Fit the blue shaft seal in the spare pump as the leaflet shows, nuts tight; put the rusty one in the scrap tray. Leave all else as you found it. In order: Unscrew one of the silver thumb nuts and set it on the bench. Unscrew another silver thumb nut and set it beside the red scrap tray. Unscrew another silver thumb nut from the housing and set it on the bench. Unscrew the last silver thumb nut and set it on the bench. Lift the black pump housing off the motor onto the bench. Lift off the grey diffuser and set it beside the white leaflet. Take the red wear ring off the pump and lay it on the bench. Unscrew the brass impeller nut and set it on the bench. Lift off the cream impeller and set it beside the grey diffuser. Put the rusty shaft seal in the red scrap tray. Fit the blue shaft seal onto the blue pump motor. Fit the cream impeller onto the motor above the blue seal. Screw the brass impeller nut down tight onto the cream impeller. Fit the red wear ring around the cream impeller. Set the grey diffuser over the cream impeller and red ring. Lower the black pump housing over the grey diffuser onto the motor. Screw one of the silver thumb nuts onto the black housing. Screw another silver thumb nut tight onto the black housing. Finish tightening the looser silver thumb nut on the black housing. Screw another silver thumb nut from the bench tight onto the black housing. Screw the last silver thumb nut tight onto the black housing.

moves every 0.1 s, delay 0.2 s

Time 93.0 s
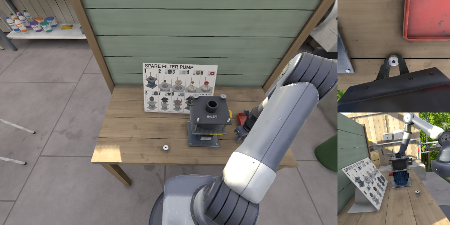C554 R595702350500600500596500528025e577565322

hold
hold
hold
R500500499500500500519
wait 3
R500494500
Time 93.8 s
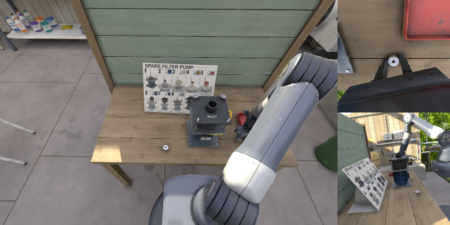C554 R595702350500600500596500528039e577565322

R499484500500502500500
R499472500500507500500
R498457500500518500500
R497447501500529500500
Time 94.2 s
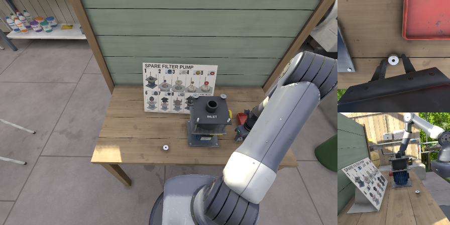C554 R595699350500600500596500527044e576562321

R495443503500537500500
R492445505500541500500
R490447507499543500500
R489450508499543500500
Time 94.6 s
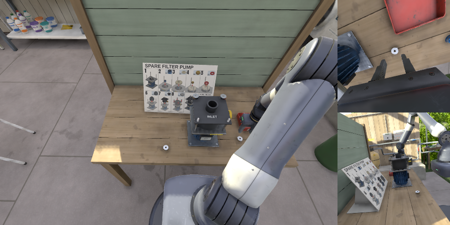C554 R594677351500600500599500488044e568548310

R487454510500542500500
R485456512500542501500
R482457514500544501500
R479459516500543500500
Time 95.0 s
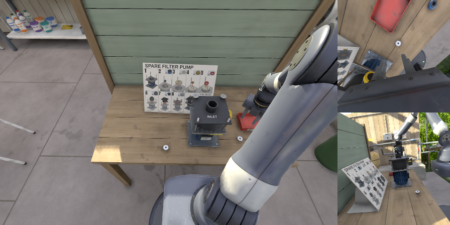C554 R589655354501600500571500430044e558538300

R475461519499543500500
R470463523499543500500
R465468527500542500500
R462477529500539500500
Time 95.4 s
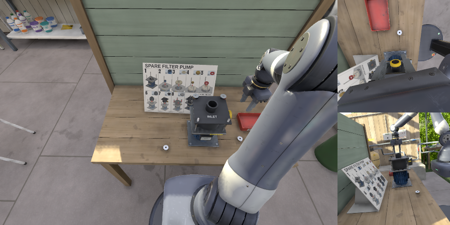C554 R579636362500600500513500401044e550534294

R465492526500531501500
R474508520500522501500
R487523510501513500500
R496531503501505500500
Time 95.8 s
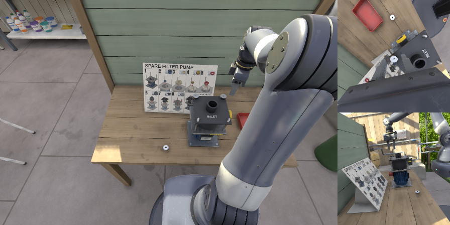C554 R563626373500600500458500409044e544535297

R500528500
R501522499
R501514498500500500500
R500508499
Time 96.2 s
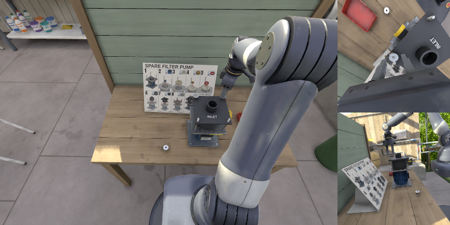C554 R560638376500600500447500415044e544538303

hold
hold
hold
hold
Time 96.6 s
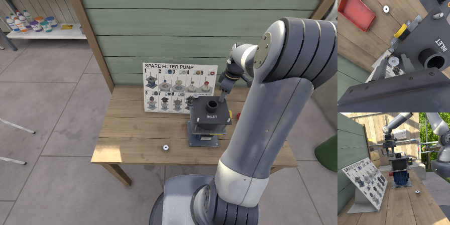C554 R560642376500600500447500415044e545539305

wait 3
R501499499
hold
R500499499
hold
hold
R500500499500501500492
R500500499500501500460
R500500499500500500460
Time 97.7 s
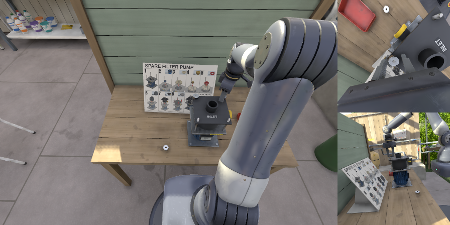C554 R560642376500600500447500415044e545539305

hold
hold
R500500499500498500500
R500500499500491500500
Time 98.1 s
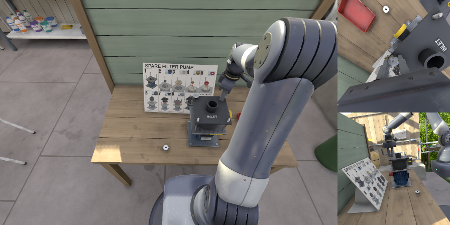C554 R560642376500600500447500415026e545539305

R500500499500481500500
R500499499500464501500
R500499499500450501500
R500499499500444501500
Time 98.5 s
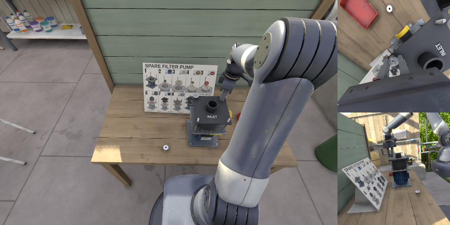C554 R560642376500600500460500408026e545539305

R500499499500442501500
R500499499500441501500
R500499499501440500500
R500499499501442500500
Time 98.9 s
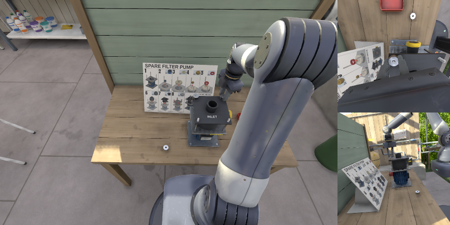C554 R560642376500600500539500408025e545539305

R500499499501442501500
R500499499500441501500
R500499499500441501500
R499499499501442501500
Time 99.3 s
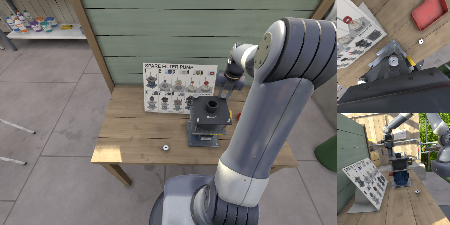C554 R560642376500600500596500473025e545538305

R499499499501442501500
R499499499500441501500
R499499499500441501500
R499499499500441501500
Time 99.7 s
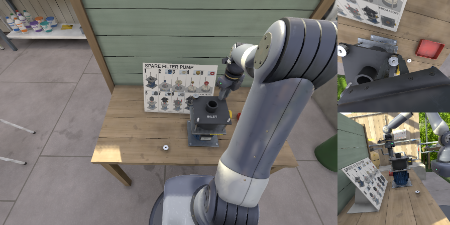C554 R560642376500600500581500558025e545538305

R499499499500441501500
R499499499500441501500
R499499499500441501500
R499499499500441501500
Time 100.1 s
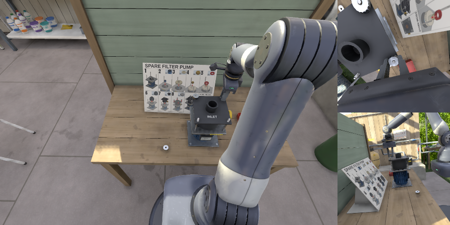C554 R560642376501600500506500600025e544538305

R499499499500444501500
R499499499500458501500
R499499499500474501500
R499499499500487501500
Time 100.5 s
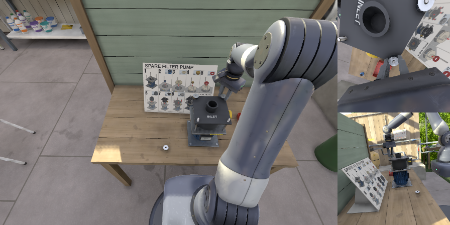C554 R560642376501600500426500567025e544538305

hold
hold
R499499499500510501511
R499499499500523501500
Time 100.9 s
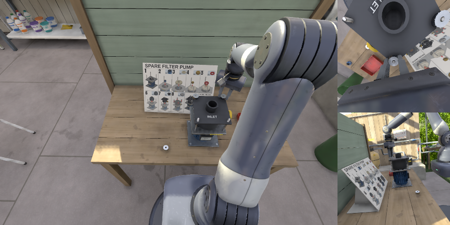C554 R560642376501600500412500547025e544538305

R499499499500539501500
R500500499499552500500
R501500499499557500500
R501500499500558500500
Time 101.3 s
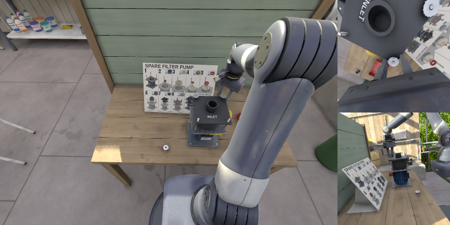C554 R559642376500600500433500574036e545538305

R500499499500558500500
R500499499500558500500
R500499500500559500500
R500500499499559500500
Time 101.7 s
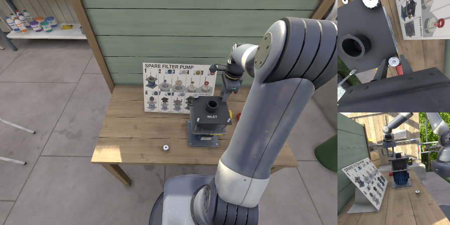C554 R559642376500600500514500599036e545538305

R500500499499558500500
R500500499499559500500
R500499499500559500500
R501499500500559499500
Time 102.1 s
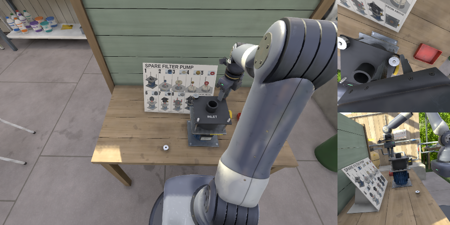C554 R559642376500600500586500551036e545538305

R501499500499559500500
R500500499499558500500
R500500499500560500500
R500499499500558500500
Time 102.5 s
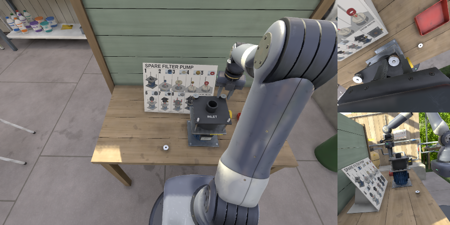C554 R560642376500600500594500466036e545539305

R500499499500559500500
R500499499500559499500
R500499499499558500500
R500500500500558500500
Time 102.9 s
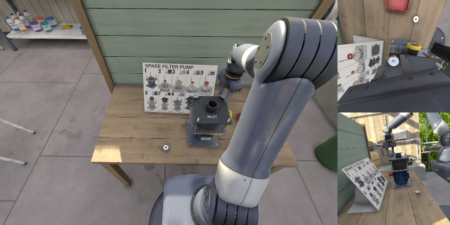C554 R559642376500600500531500405036e545538305

R501500500500559500500
R500499499500559500500
R500499499499559500500
R500500499499557500500
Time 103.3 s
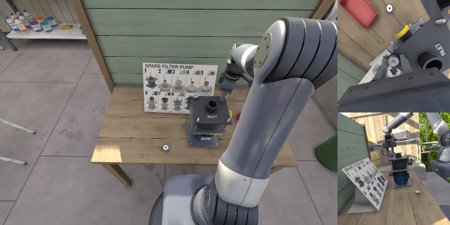C554 R559642376500600500446500416036e545538305

R500500499500543499500
R500499499500527499464
R500499499500505500500
R501500500500483501500
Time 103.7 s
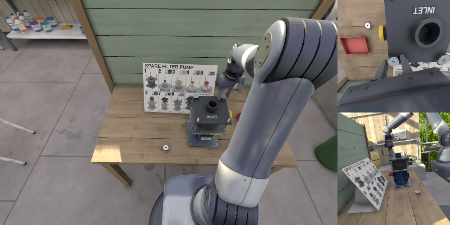C554 R559642376500600500402500480036e545538305

R500500500500463501500
R499500499501448500500
R499500499501442500500
R499500499500442501500
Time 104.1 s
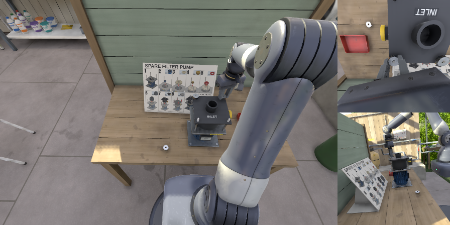C554 R560642376500600500408500461025e545539305

R499500499500441501500
R499500499501440501500
R499500499501442501500
R499500499500441501500
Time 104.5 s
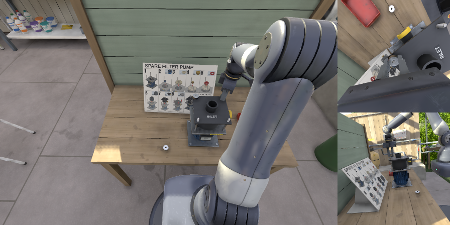C554 R560642376500600500472500404025e545538305

R499500499500442501500
R499500499500441501500
R499500499500441501500
R499500499500442501500
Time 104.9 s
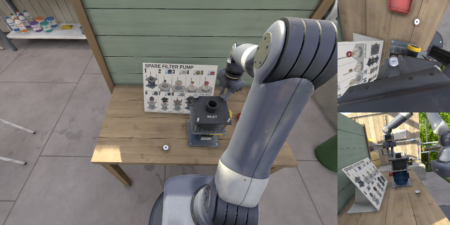C554 R560642376501600500557500418025e545538305

R499500499500441501500
R499500499500442502500
R499500499500442502500
R499500499500441501500
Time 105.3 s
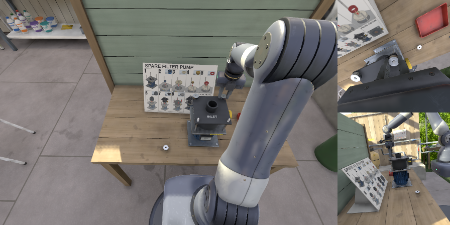C554 R560642376501600500600499494025e544538305

R500499499500441501500
R500499499500441501500
R500499499500441501500
R500499499500441501500
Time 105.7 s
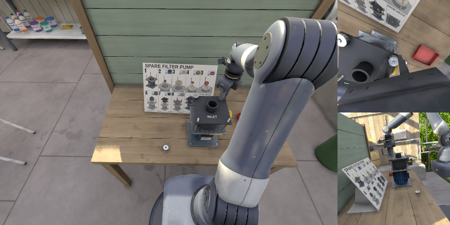C554 R560641376501600500568499573025e544538305

R500499499500441501500
R500499499500441501500
R500499499500441501500
R500499499500444501500
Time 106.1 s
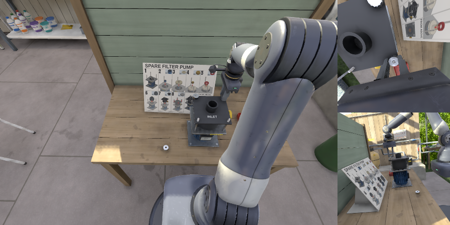C554 R560641376500600500485500599025e545538305

R500499499500457501500
R500500499500471501500
R500500499500485501500
hold
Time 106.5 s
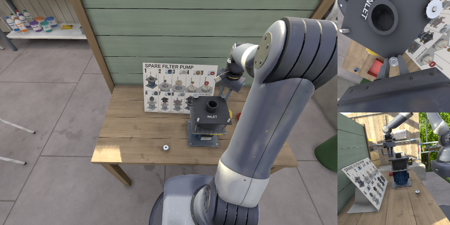C554 R560641376500600500419500559025e545538305

hold
R500500499500510501511
R500500499500523501500
R500499499500538500500
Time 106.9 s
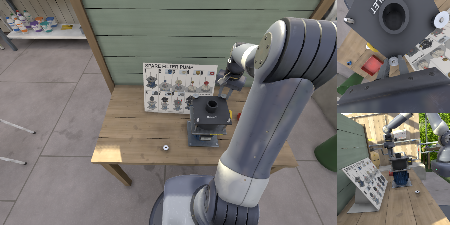C554 R560641376500600500412500547025e545538305

R500499500500551500500
R500499500500557500500
R500500499499558500500
R500500499499558500500
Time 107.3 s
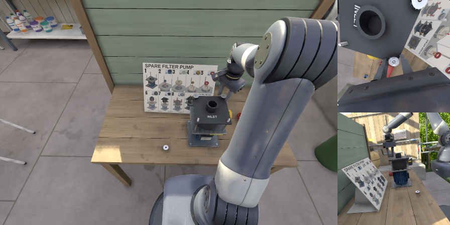C554 R560641376500600500450500586036e545538305

R500499500500559500500
R500499499500559500500
R500499499499558500500
R500500499499558500500
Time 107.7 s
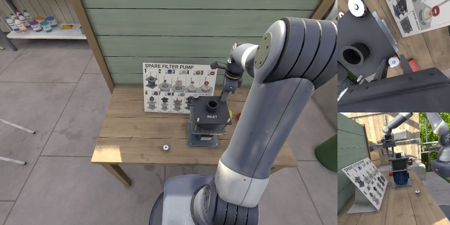C554 R559641376500600500536500593036e545538305

R500500499500558499500
R501499499500560499500
R500499500500559500500
R500500500499559500500
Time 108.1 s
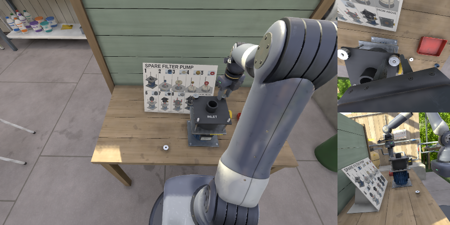C554 R559641376500600500595500531036e545538305

R500500499499558500500
R500499499500558500500
R500499499500558500500
R501500499500559500500
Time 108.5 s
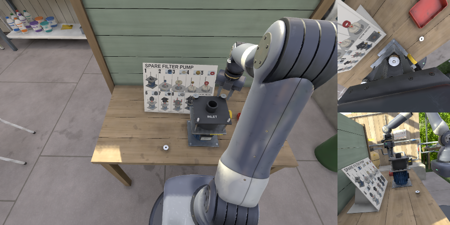C554 R559642376500600500584500445036e545539305

R501500499500558500500
R500499499499559500500
R500499499499559500500
R500500500500558499500
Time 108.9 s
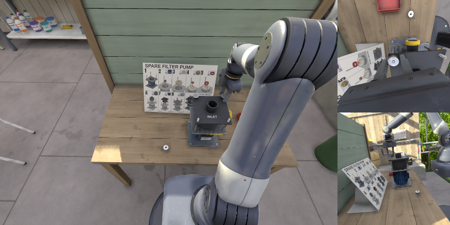C554 R560642376500600500510500401036e545538305

R500499500500558499500
R500499499500559500500
R500499499500557500500
R500500499499543500500
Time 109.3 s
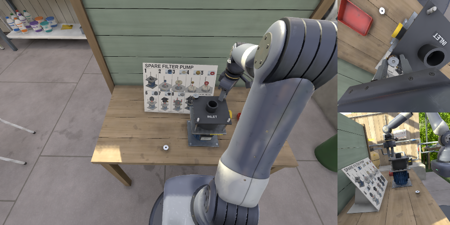C554 R559641376500600500429500430036e545538305

R500500499499528500464
R501500499500505500500
R501499500501483500500
R499499500501462500500
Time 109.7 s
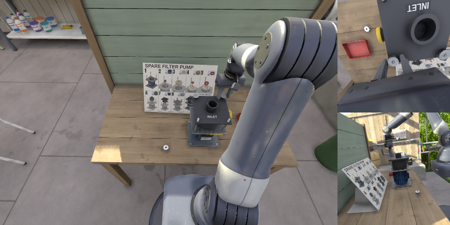C554 R559642376499600500401499488036e545538305

R499499499501448500500
R499499499501442501500
R499499499501441501500
R499499499501441500500
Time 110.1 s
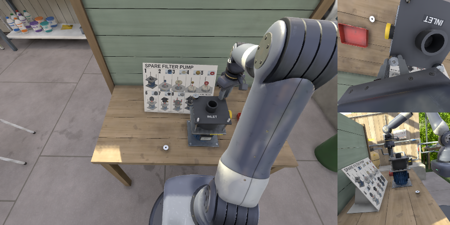C554 R560642376500600500418500443025e545538305

R499499499501440501500
R499499499501440501500
R499499499501441501500
R499499499501441501500
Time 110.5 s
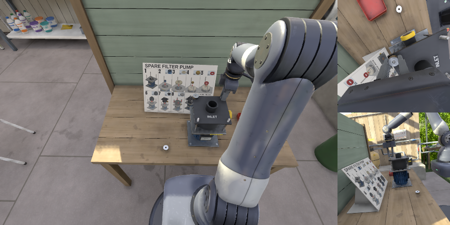C554 R560641376500600500494500400025e545538305

R499499499501440501500
R499499499501441501500
R499499499501442501500
R499499499501441501500
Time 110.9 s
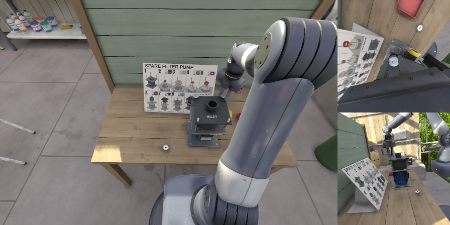C554 R560641376500600500574500433025e545538305

R499499499501441501500
R499499499500441502500
R499499499500441501500
R499499499500442501500
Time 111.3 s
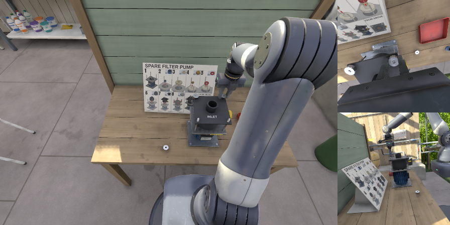C554 R560641376501600500599499515025e544538305

R500499499500441501500
R500499499500441501500
R500499499500442501500
R500499499500442501500
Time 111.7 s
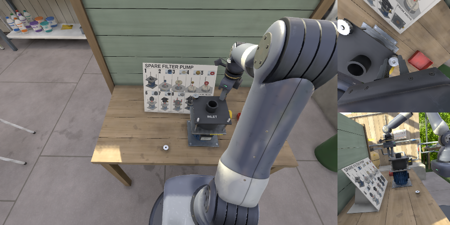C554 R560641376500600500550500587025e545538305

R500499499500441501500
R500499499500441501500
R500499499500443501500
R500499499500456501500
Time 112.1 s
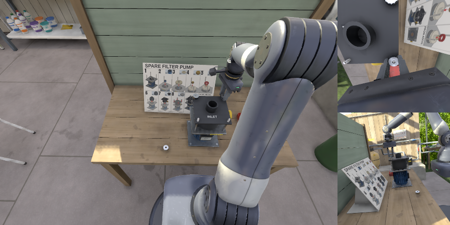C554 R560641376500600500464500593025e545538305

R500499499500471501500
R500499499500485501500
hold
hold
